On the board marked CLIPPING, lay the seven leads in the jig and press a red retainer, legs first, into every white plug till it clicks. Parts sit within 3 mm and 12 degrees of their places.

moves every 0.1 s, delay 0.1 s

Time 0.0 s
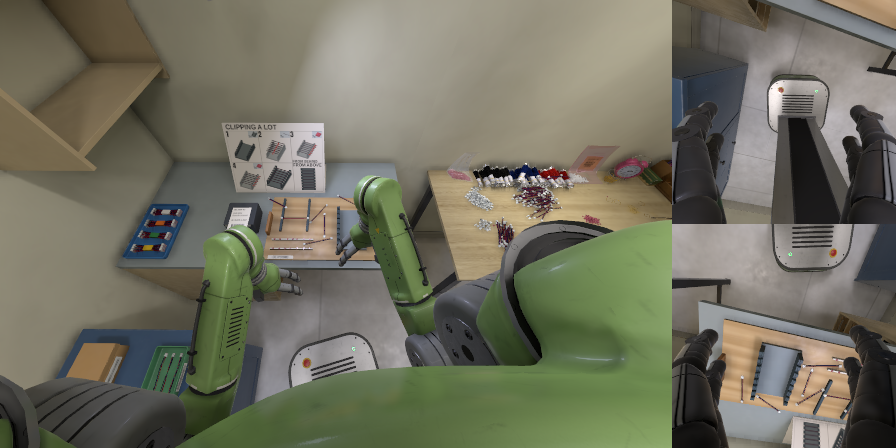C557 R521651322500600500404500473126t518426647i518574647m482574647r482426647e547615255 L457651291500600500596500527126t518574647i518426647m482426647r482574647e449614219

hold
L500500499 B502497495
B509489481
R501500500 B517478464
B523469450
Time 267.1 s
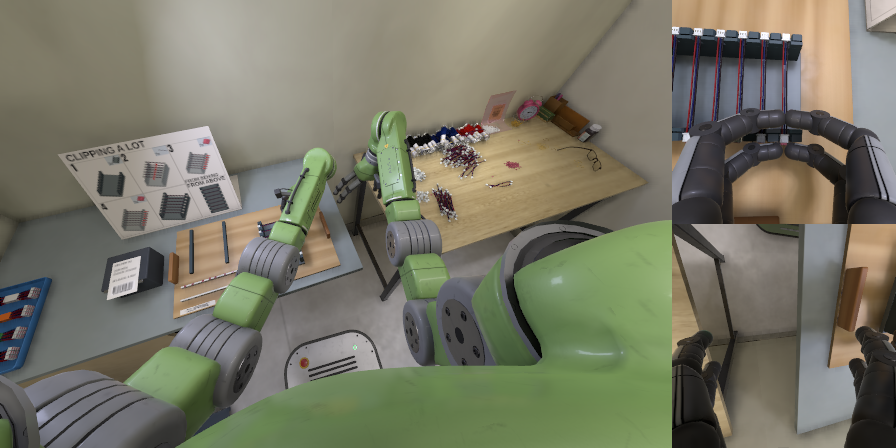C557 R519652376477597492409475467126t518422644i518578644m482579644r482422644e541608306 L458664359451586487467495594000t518507630i518494630m482492631r482509631e467607292

Lt500502500i500498500m500500499r500499499
L499500498t500504500i500495500m500497499r500502499
Lt500504501i500495501m500496500r500503500
L500498499i500496501r500504500
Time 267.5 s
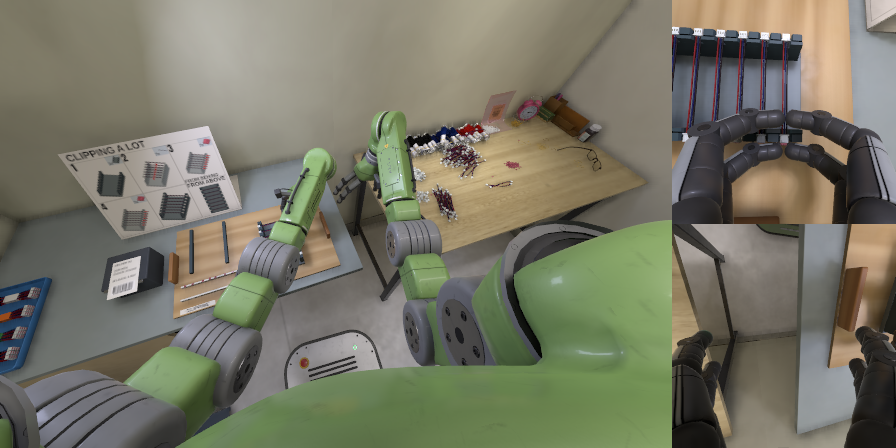C557 R519652376477597492409475467126t518422644i518578644m482579644r482422644e541608306 L458665359451586487467495594001t518509630i518492630m482491630r482509631e467608292

L500497499
L501496499t500501500
L501496499
L501494500502497500500
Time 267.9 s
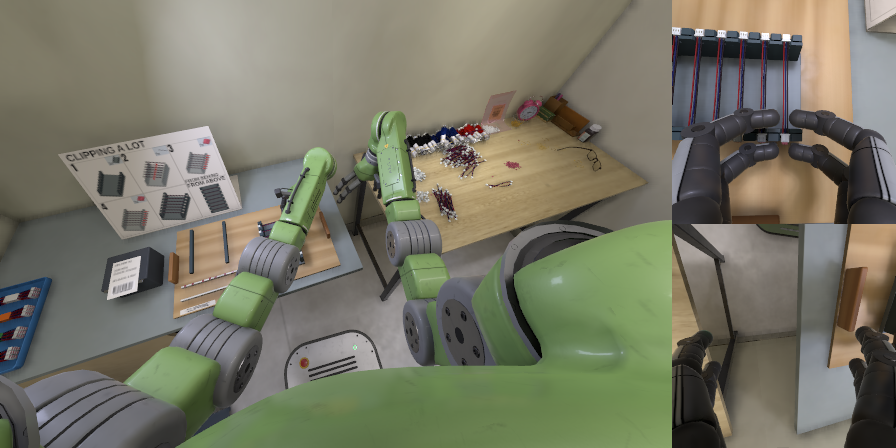C557 R519652376477597492409475467126t518422644i518578644m482579644r482422644e541608306 L458664359451586487467495594007t518512631i518488631m482488631r482513631e468607292

L501493499504494499500r500499500
L501492499507490497500
L499493498509487497500
L496493497509485496500
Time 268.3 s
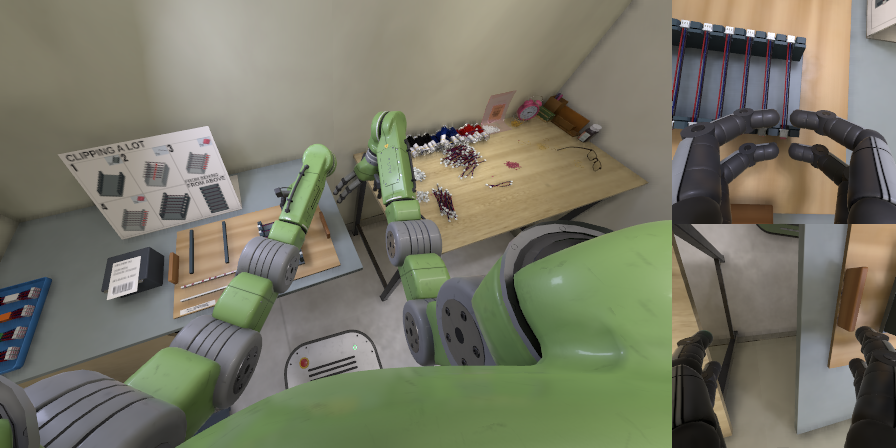C557 R519652376477597492409475467126t518422644i518578644m482579644r482422644e541608306 L459661359454588488459490591008t518512631i518488631m482488631r482512631e467607292

L494494494509484496500
L492495493509483496500
L490497493509483496500
L489498492508483496500
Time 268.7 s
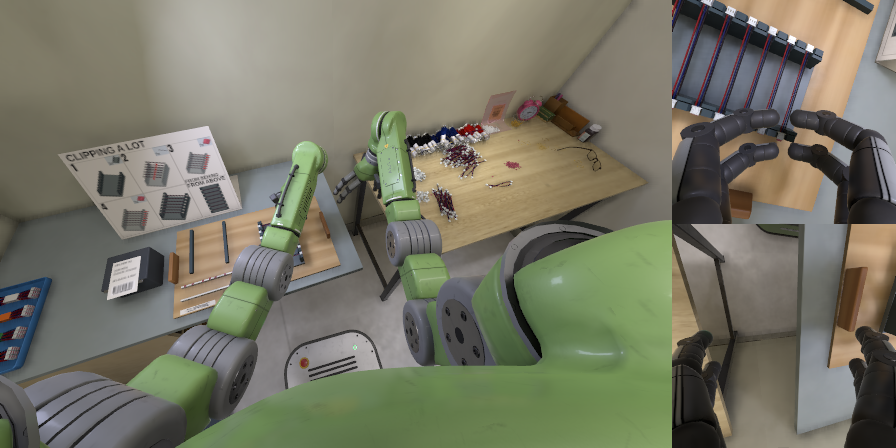C557 R519652376477597492409475467126t518422644i518578644m482579644r482422644e541608306 L457659358461592491438481576008t518512631i518488631m482488631r482512631e464610289

L489498491507483495500
L488498491507483495500
L488499491507483496500
L488500491507483496500
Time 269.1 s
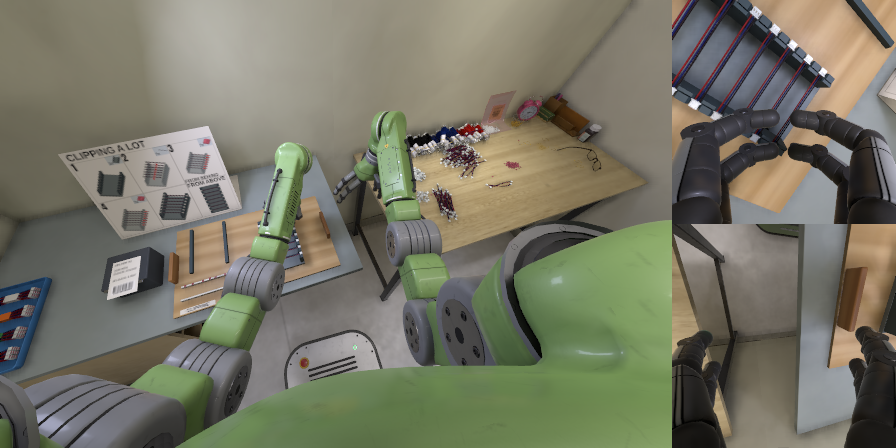C557 R519652376477597492409475467126t518422644i518578644m482579644r482422644e541608306 L453659355470595493420478555008t518512631i518488631m482488631r482512631e459614284

Re500501501 L488499491506482495500e489503491
L487499491505482495500
L487500490505483495500
L487500490505483495500
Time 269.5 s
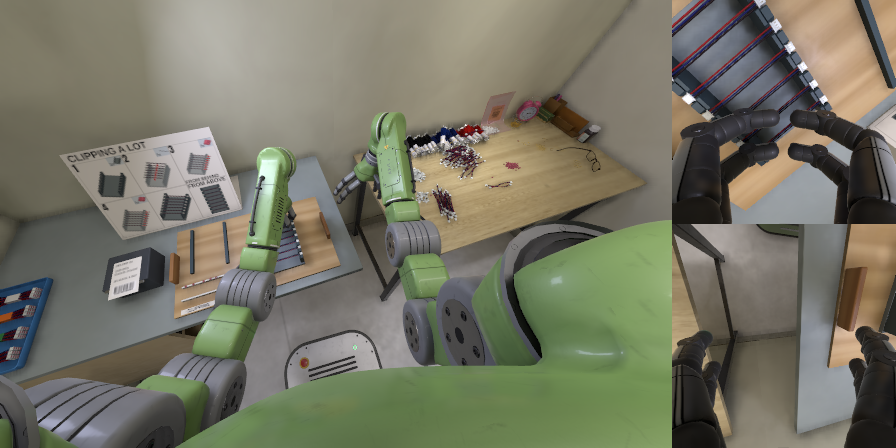C557 R519653376477597492409475467126t518422644i518578644m482579644r482422644e541609306 L448660352478597496407480530008t518512631i518488631m482488631r482512631e455618280

L487499491505482495500
L488499491504482495500
L488500490504482495500
L488499490504482494500
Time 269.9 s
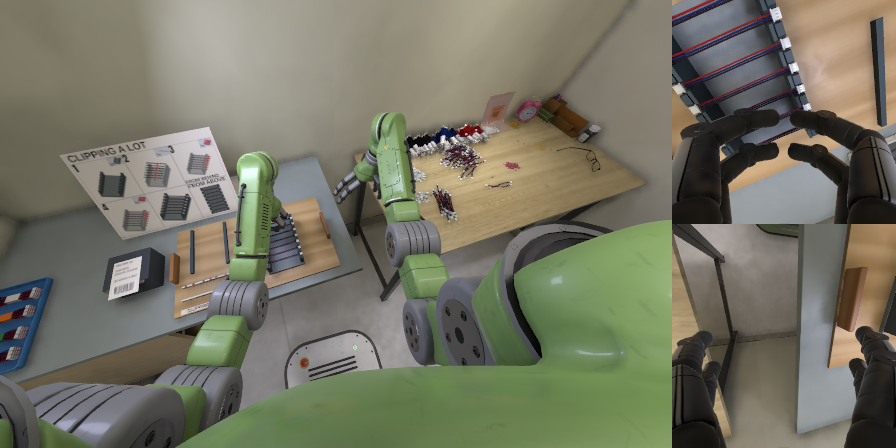C557 R519653376477597492409475467126t518422644i518578644m482579644r482422644e541609306 L443660348486599498401486502008t518512631i518488631m482488631r482512631e451622275

L487500490503482494500
L487499491503482494500
R500499499 L488500491502482494500
L488501491502482494500
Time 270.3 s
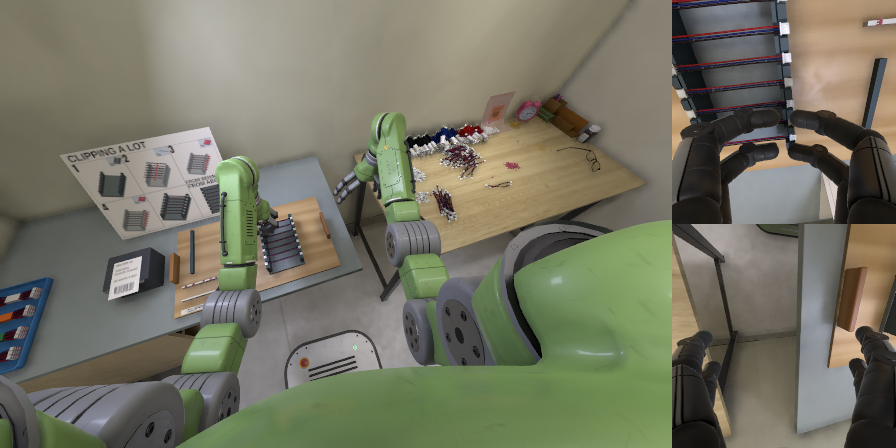C557 R519653376477597492409475467126t518422644i518578644m482579644r482422644e541609306 L438660344495600501403495475008t518512631i518488631m482488631r482512631e447625271

L488501491502482494500
L488501490501482494500
L488501490500482494500
L488502491500482493500
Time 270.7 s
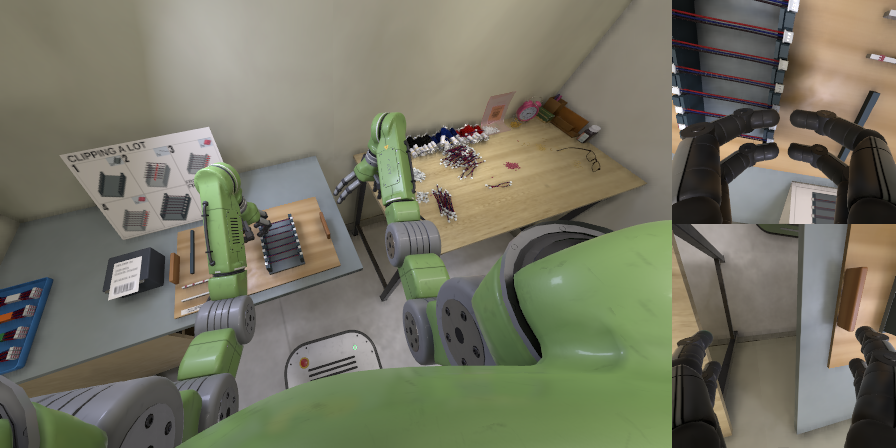C557 R519653376477597492409475467126t518422644i518578644m482579644r482422644e541609306 L433660341503600504414505449008t518512631i518488631m482488631r482512631e444628268

R499499498 L488503491500483493500
R492500496500501499500 L488504491500483493500
R483500494501501498500 L489504491500482493500
R471501490501501496500 L489503491499482493500
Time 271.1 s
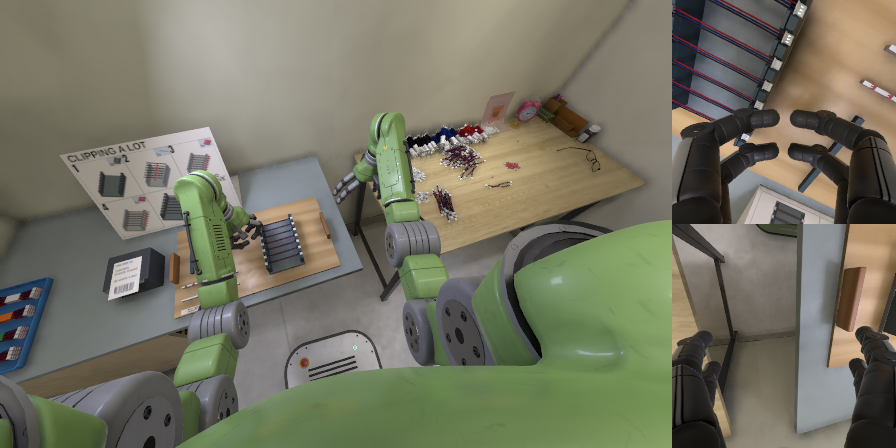C557 R518653376477597492409476468126t518422644i518578644m482579644r482422644e540609306 L428662337513599506431513429008t518512631i518488631m482488631r482512631e440630265

R461502486501501495500 L488503491498482493500
R454503484502502495500 L488503492498483493500
R450503483502502495500 L490504492498483493500
R448503482501502495500 L491503493498483493500
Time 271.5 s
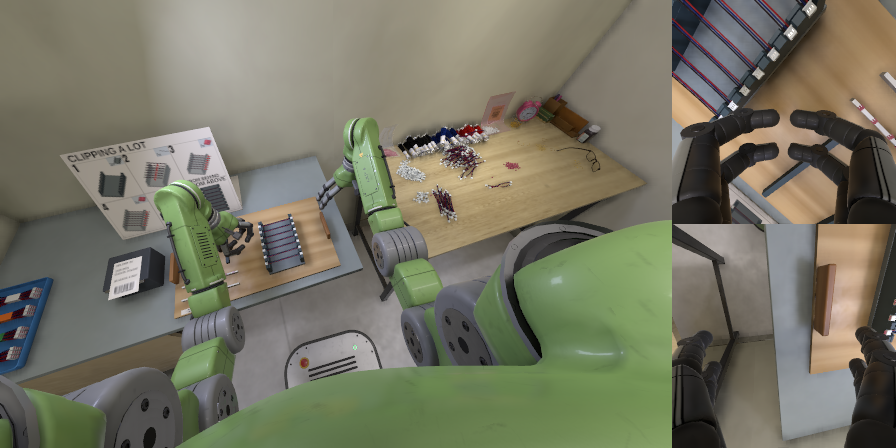C557 R502654371484598495406483469126t518422644i518578644m482579644r482422644e533612302 L424664334521597509455518413008t518512631i518488631m482488631r482512631e438631262

R447502482501501495500 L491503493497483493500
R448503482502501495500 L492502494496483493500
R448503483502502495500e472495498 L493503494496483492500
R448502482502502495500 L493502494496483492500
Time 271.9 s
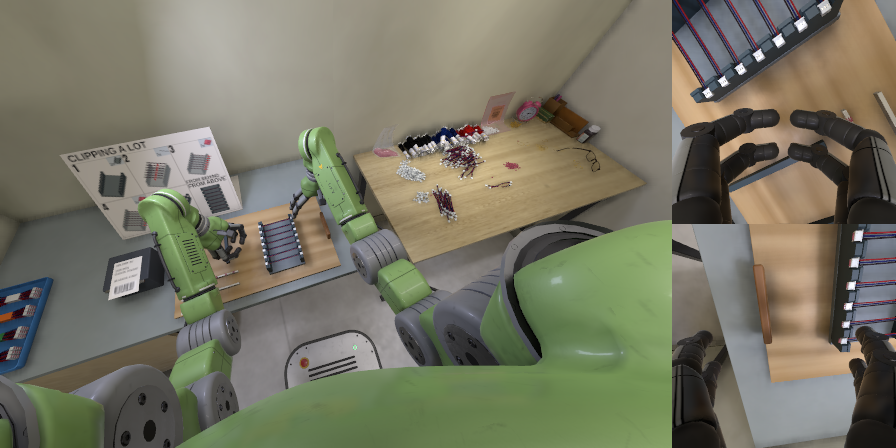C557 R480656363492600497405492471126t518422644i518578644m482579644r482422644e522613300 L420665331529595511481517403008t518512631i518488631m482488631r482512631e436633260

R448502482502501496500 L494501494496483492500
R450503483502501497500 L495501495495483492500
R454504485 L496502496495483492500
R469511489501500500500 L497501496495484492500
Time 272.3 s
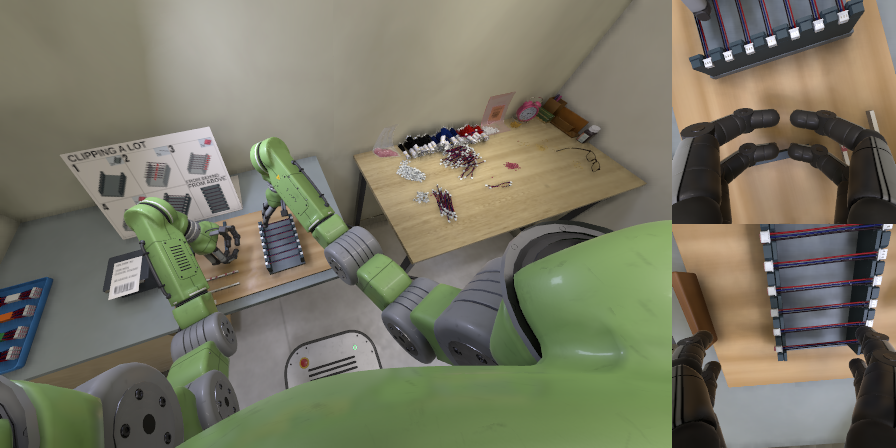C557 R457658356500600500404500473126t518422644i518578644m482579644r482422644e508610300 L418666329538592513509511401008t518512631i518488631m482488631r482512631e433633259

R485518494 L498501495495486493500
R496516498500500501500 L501501490496491496500
R501510499 L505502483498495498500
L509504475499497499500
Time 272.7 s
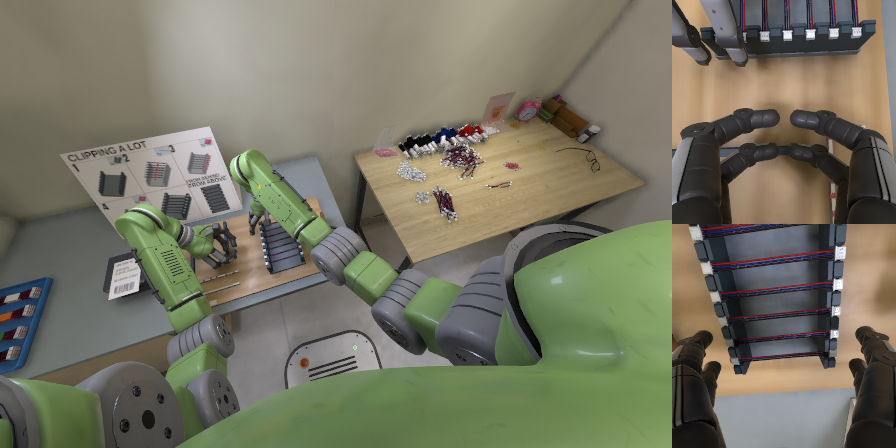C557 R448664353501600500404501474126t518422644i518579644m482579644r482422644e503611299 L417667327544589515529502404008t518512631i518488631m482488631r482512631e433633257

R502501499 L511506469499498499500
L509508473499498498500
L506510483
L503507492
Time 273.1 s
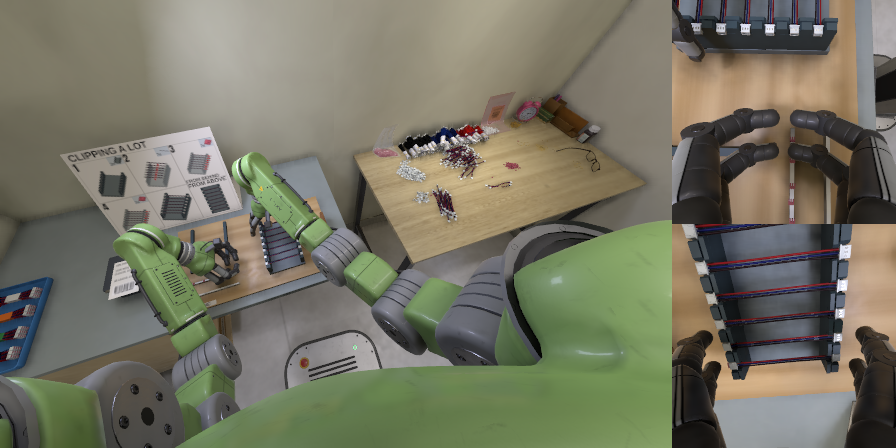C557 R448665353500600500404500474126t518422644i518579644m482579644r482422644e503612300 L420669316545588516533501406008t518512631i518488631m482488631r482512631e438635247

hold
hold
hold
hold
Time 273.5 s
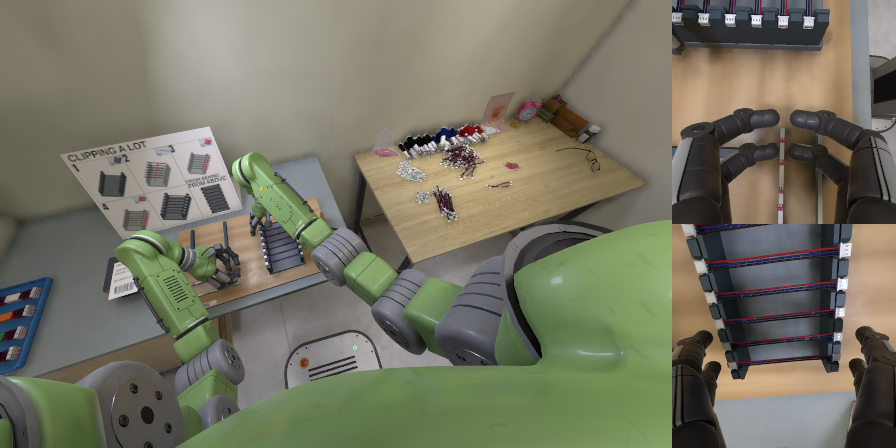C557 R448665353500600500404500474126t518422644i518579644m482579644r482422644e503612299 L421671314545588516533500406008t518512631i518488631m482488631r482512631e440636245

hold
R502499500 L501500500
R503499500 L502500500
L503499500
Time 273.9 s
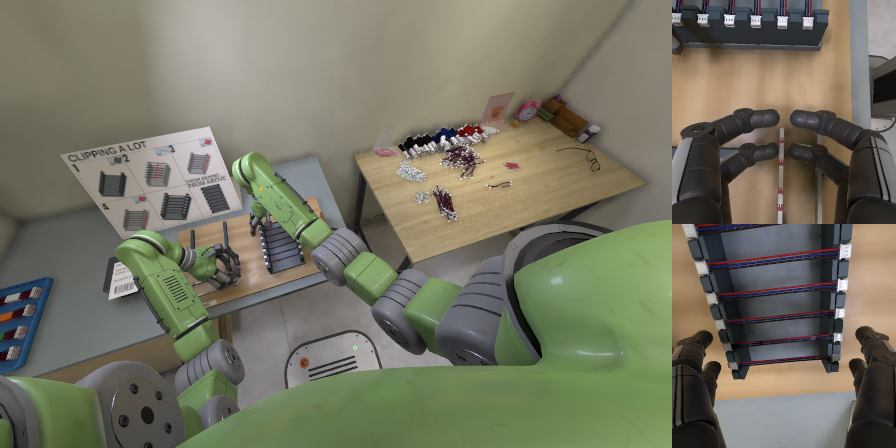C557 R448665353500600500404500474126t518422644i518579644m482579644r482422644e503612299 L421672314545588516533500406008t518512631i518488631m482488631r482512631e440636246

hold
hold
hold
Rt500506502i500494502m500497502r500504502 L500501500
Rt500511502i500489502m500491502r500510502 L500503500500499500500
